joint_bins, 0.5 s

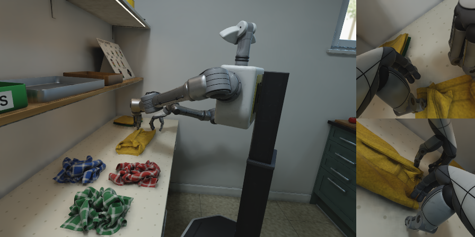R joints 26 33 -37 107 23 -70 33, 647 -175 834, 3 1 -100, 95 31 3, 39, tips 14 23 134, 25 78 135, 7 79 135, -11 79 132. L joints 70 7 -71 46 70 -39 1, 780 -123 835, 3 -4 -100, -62 78 -4, 41, tips 14 -22 134, 25 -80 135, 7 -80 136, -11 -80 132. Torso joints 751. Base. Camera -150 1016 1313, 45 -86 -26, -88 -48 7

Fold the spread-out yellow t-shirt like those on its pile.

125 125 126 119 124 137 126 96 128 128 128 128 128 128 128 128 128 128 128 128 127 118 130 108 136 133 112 102 128 128 128 128 128 128 128 128 128 128 128 128 128 128 128 128
